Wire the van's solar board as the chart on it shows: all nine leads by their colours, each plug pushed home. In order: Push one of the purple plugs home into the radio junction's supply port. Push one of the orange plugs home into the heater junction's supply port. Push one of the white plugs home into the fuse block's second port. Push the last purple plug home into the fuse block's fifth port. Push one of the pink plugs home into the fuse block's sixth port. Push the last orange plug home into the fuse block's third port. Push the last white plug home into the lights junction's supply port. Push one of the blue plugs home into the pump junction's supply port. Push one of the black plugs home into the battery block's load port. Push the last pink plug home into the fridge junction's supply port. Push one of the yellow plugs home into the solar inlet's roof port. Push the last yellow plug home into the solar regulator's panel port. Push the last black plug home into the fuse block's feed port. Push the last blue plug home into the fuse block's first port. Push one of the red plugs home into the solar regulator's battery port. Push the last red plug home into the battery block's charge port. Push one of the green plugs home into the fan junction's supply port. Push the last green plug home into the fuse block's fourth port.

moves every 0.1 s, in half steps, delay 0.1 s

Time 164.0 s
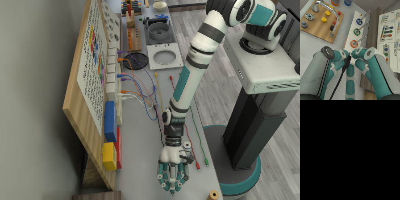C550 R513708322494562422407524527022t500481647i518494647m511516647r489517647l481493647e555580404

Rr498485494l507514494
hold
R502498500
R503490488
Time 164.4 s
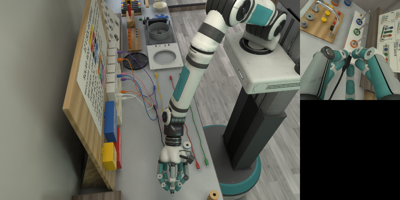C550 R513708322494562422407524527022t500481647i518494647m511516647r489517647l482493647e555580404

R504478470l506515494
R507470462r498484494
R507470460
R505466462
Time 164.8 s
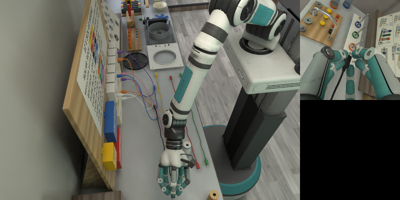C550 R513704316494562422407524527022t500481647i518494647m511516647r489517647l482493647e557579402

R505464466
R504460470
R504456474r497483493l507516493
R504454478
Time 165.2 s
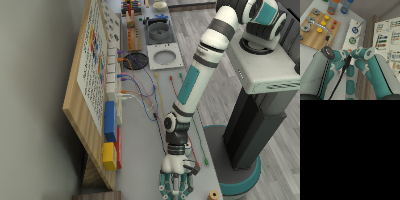C550 R514697308494562422407524527022t500481647i518494647m511516647r489516647l482493647e561576401

R504454478
R504454478
R503458482
R503472490
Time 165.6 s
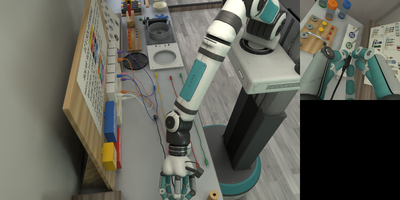C550 R514687302494562422407524527022t500481647i518494647m511516647r489516647l482493647e564572402

R504490498l507517493
Rr497482493
hold
hold
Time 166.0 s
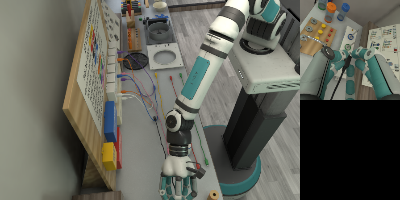C550 R514684301494562422407524527022t500481647i518494647m511516647r489516647l482493647e565571402

hold
hold
R504496502l507518493
Rr497481493
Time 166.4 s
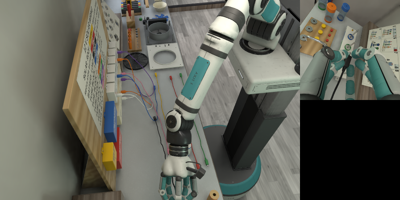C550 R514684301494562422407524527022t500481647i518494647m511516647r489516647l482493647e565571402

hold
Rl507518492
hold
Rr497480492
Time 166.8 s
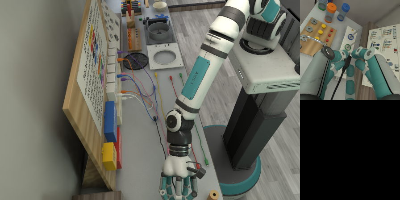C550 R515684301494562422407524527022t500481647i518494647m511516647r489517647l481494647e566571402

R502498498l508518492
R503498484
R506498472
R507498468l509518492
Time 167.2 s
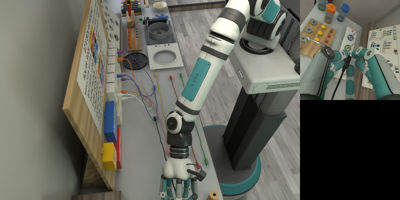C550 R515684298494562421407524526022t500481647i518494647m511516647r489516647l481493647e566571401

R504498470
R504496470r497479491l509519492
R504496470
R504496470
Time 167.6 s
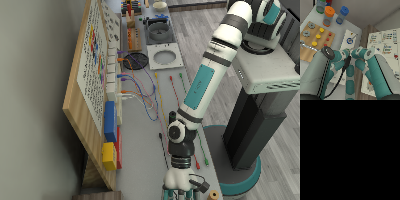C550 R516684290494562422407524527022t500481647i518494647m511516647r489516647l481493647e566574398

R504496474l510519491
R505498488
hold
hold
